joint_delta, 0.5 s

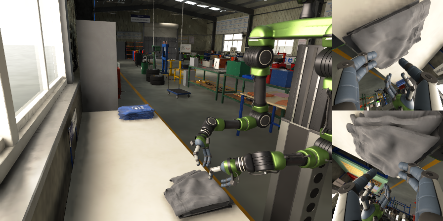R joints 2 -17 111 57 -48 141, 455 -89 158, 20 53 -83, -86 -31 -41, 48, tips 0 -33 146, 12 32 146, -12 32 146. L joints -4 -17 111 54 -44 145, 455 64 157, 21 -53 -83, 86 -31 41, 48, tips 0 33 145, 12 -32 146, -12 -32 146. Torso joints 758. Base. Camera 978 823 746, -31 -91 -28, -95 32 3

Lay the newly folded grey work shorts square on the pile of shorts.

R457425512507577445499t500500499i500500500m500500500 L425431509476600490501t500500499i500500500m500500500 B500500500
